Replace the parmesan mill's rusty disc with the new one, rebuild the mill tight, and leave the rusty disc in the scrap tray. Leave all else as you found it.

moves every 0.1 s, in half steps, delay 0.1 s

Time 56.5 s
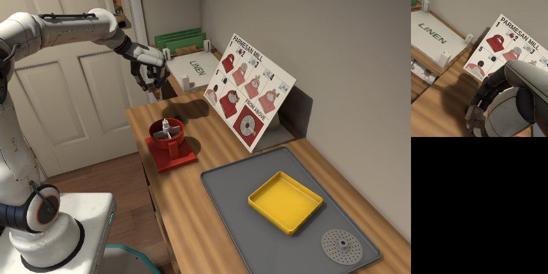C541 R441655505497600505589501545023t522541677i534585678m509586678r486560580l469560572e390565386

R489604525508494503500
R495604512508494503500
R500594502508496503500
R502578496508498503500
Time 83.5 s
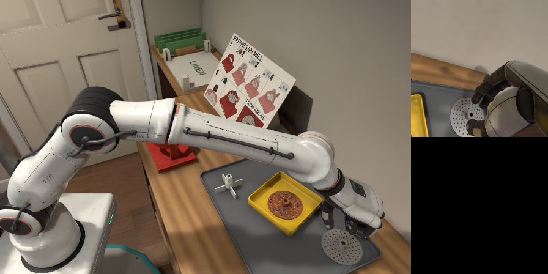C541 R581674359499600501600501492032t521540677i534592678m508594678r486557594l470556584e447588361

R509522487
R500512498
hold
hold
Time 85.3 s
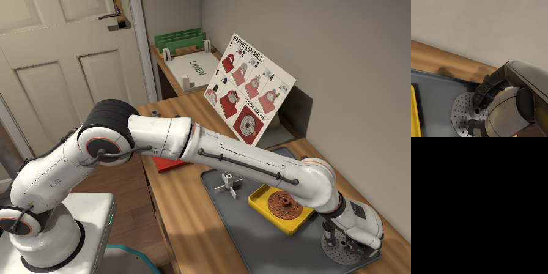C541 R582688358500600500600500492027t522543677i534591678m509591678r486557594l470556584e450592360

Rt500506500i500493500m500495500
Rt500505500i500493500m500495500
Rt500505500i500494500m500495500
Rt500501499i500496499m500494499
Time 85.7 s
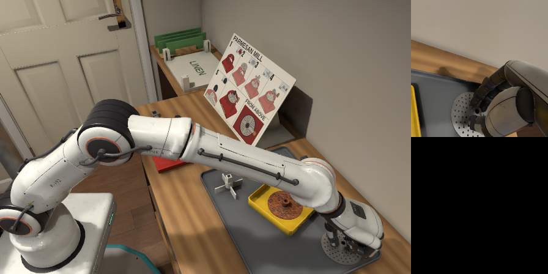C541 R582688358500600500600500492014t522549677i534583679m509585678r486557594l470556584e450592360

Rt500505498i499497499m500498499
Rt500510497i499495498m500497498r500500497l500500498
Rt501514496i499495498m499497498r500500496l501500496
R498488500r500500496l501501496
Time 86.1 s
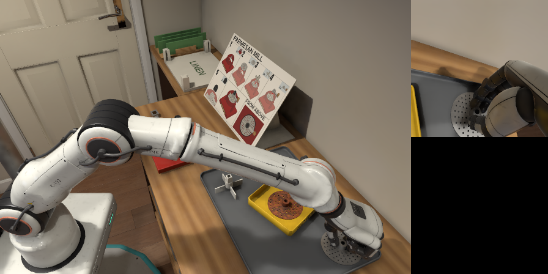C541 R582688358500600500600500492011t521550677i534582678m509583678r486557592l470556583e450592360

R498470500i499494498m500495498r500500496l501501496
R498442500i498493498m500495498r500500496l501501497
R498416500r500501496l500501497
R494400503500498500500t501512497r500501496l500501497
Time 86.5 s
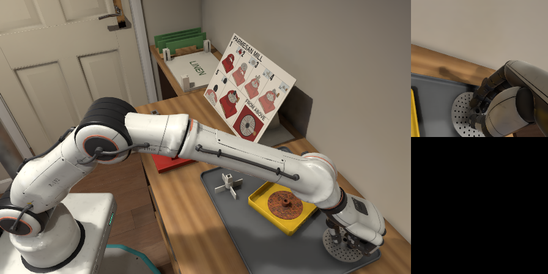C541 R582680358501600500600499492010t521551676i534582678m509583678r486557587l470557578e448589361

R485394510r499501496l500501497
R469394523500496500500r499501496l500501497
R452408537500494500500
R434430552500494502500t502512496i498492497r500502497l500501498
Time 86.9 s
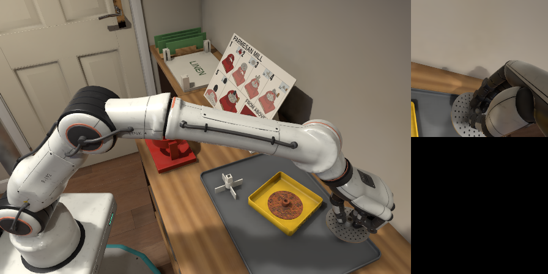C541 R578658362501600500600499494010t521551677i534582678m509583678r486558582l469558574e439581362

R421456562500492502500
R412474569500492502500
R410486569500492502500r499502499
R408492569500490504500
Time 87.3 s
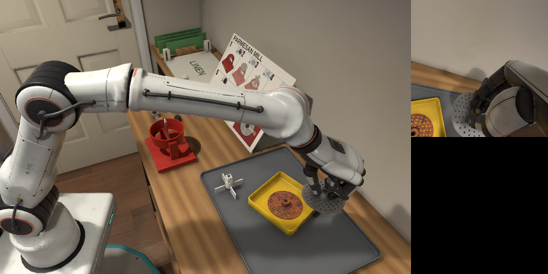C541 R561649375502600500600498499010t521551676i534582678m509583678r486560580l469559573e422570366

R408496571502490504500
R410496571502490502500
R408496571502490502500
R408494571500492504500
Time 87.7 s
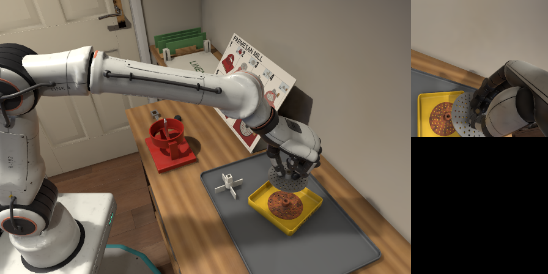C541 R541648390502600500600498506010t521551676i534582678m509583678r485561580l469559572e405564368

R410494569500492504500
R410496569502490504500
R410496569502490504500
R410496571502490504500
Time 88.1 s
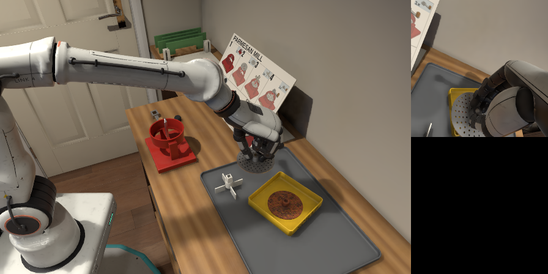C541 R522647405501600500599499513010t521551676i534582678m509583678r485561580l469559572e390562366

R408496573502490502500
R408496571502490502500
R410494569502490502500
R408494571502492504500
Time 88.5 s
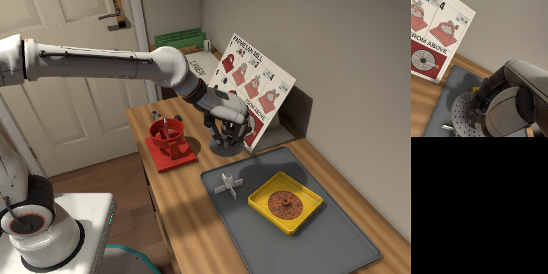C541 R503646420502600500598498519010t521551676i534582678m509583678r485561580l469559572e379562362

R408496571500492504500
R410496571500490504500
R412496569502490504500
R410496571502490502500
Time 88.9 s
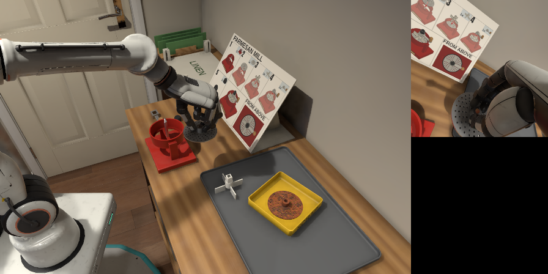C541 R484645435501600500597499526010t521551676i534582678m509583678r485561580l469559572e374563356

R408496571502490502500
R415498568502490504500
R423500560502492504500
R443508544502494504500
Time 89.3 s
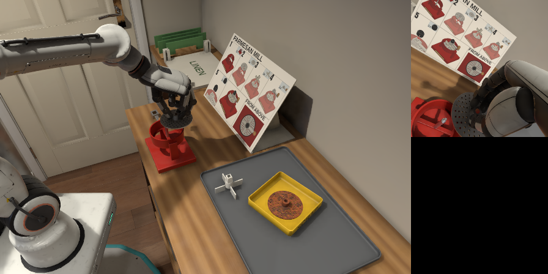C541 R465644450502600500595498532010t521551676i534582678m509583678r485561580l469559572e375563351

R465520525
R485522510
R496512504502498502500
hold
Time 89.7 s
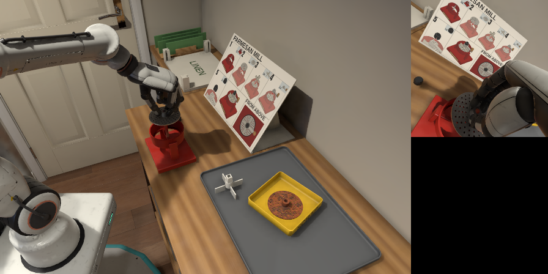C541 R458648455501600500594499534010t521551676i534582678m509583678r485561580l469559572e376563352

hold
hold
hold
R500500496
hold
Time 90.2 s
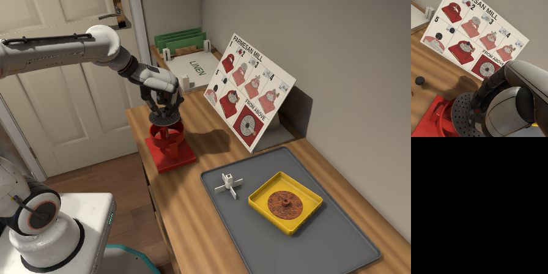C541 R458648455500600501594500534010t521551676i534582678m509583678r485561580l469559572e376563352

hold
hold
R500500498m500494498
R500502496504500502500
R500506496506500503500
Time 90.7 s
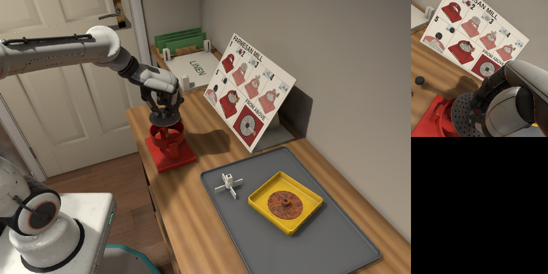C541 R458649455499600502594500534010t521551676i534582678m509583678r485561580l469559572e376563352

R498508496
R498510498
R500510498
R500510498
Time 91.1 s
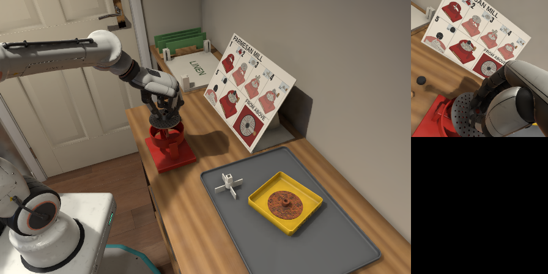C541 R458651455499600503594500534010t521551676i534582678m509583678r485561580l469559572e376563352

R500508498
R500508498
R500508498
R498510498
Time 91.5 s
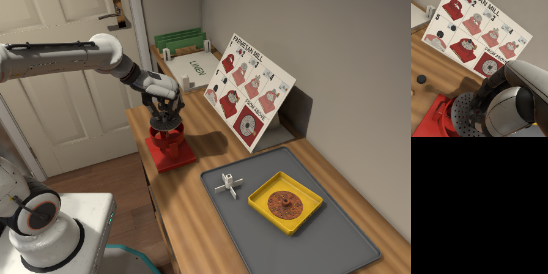C541 R458653455499600503594500534010t521551676i534582678m509583678r485561580l469559572e376563352

R498510498
R500506498
R500502498
hold
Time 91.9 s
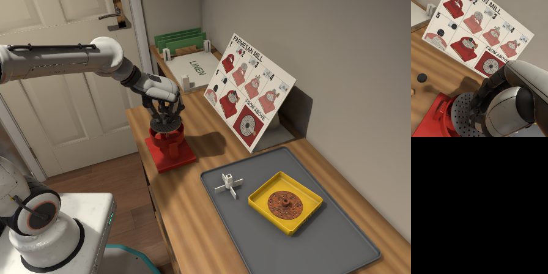C541 R458655455499600503594500534010t521551676i534582678m509583678r485561580l469559572e376563352

hold
hold
R500510498
R500524496
R500534496
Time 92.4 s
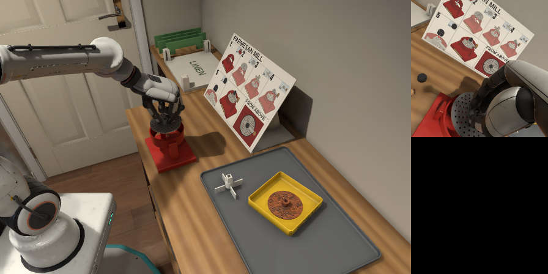C541 R458657455499600503594500534010t521551676i534582678m509583678r485561580l469559572e377563353

R500536498
R500536498
R500534496
R500530496
